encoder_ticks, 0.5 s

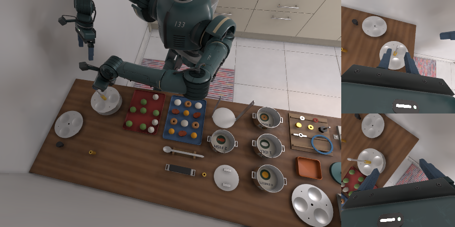R joints 133 68 -116 126 -97 79 67, 448 -293 244, 51 -8 -86, -18 -98 -1, 110. L joints 109 19 -101 92 -83 41 15, 529 -87 244, 35 -61 -71, -87 -50 -1, 36. Torso joints 343. Base. Camera 568 455 833, -24 -29 -93, -67 74 -6
3561,2822,723,3476,940,2946,2808,110,3289,2269,896,3091,1107,2517,2215,36,343,0,0,2048

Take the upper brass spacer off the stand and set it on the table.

3561,2820,724,3474,943,2948,2808,110,3250,2181,883,2985,1108,2494,2191,36,342,0,0,2048
